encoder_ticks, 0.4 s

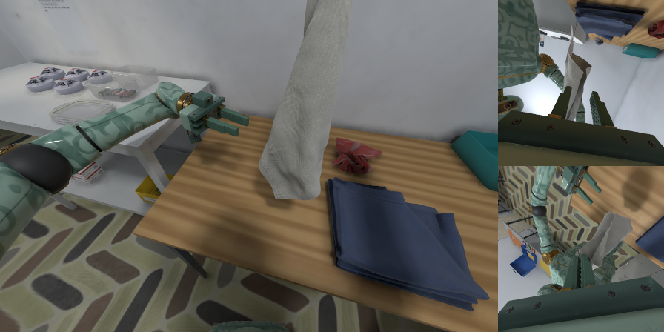R joints 139 20 -80 56 -95 150 -23, 461 -85 1284, -33 47 -82, 33 -75 -57, 3. L joints 91 29 -76 71 -45 95 66, 521 24 1042, -49 -87 -4, 87 -49 0, 35. Torso joints 219. Base. Head 0 47. Camera 200 0 1252, 68 0 -73, 0 -100 0
3634,2279,1138,2681,966,3760,1783,3,3080,2380,1184,2858,1538,3132,2793,35,219,0,0,2048,2049,2582

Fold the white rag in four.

3634,2273,1090,2680,963,3804,1657,6,3092,2297,1154,2743,1489,3258,2697,32,219,0,0,2048,2049,2582
